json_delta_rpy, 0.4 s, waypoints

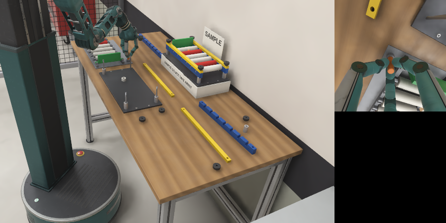R 116 458 44, 0 0 -100, -73 -68 0, 7, tips 0 -11 152, 11 6 152, -10 6 152. Base. Camera 829 -926 756, -26 78 -57, 93 36 7

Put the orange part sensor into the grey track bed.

{"arm": {"position": {"x": -5.6, "y": -34.0, "z": 42.6}, "rotation": {"roll": 0.1, "pitch": 0.0, "yaw": 0.0}, "grip": 0.00, "thumb": {"thumb_x": 0.0, "thumb_y": 10.1, "thumb_z": -4.8}, "index": {"index_x": -13.9, "index_y": -7.7, "index_z": -7.8}, "middle": {"middle_x": 13.9, "middle_y": -8.1, "middle_z": -8.5}}}
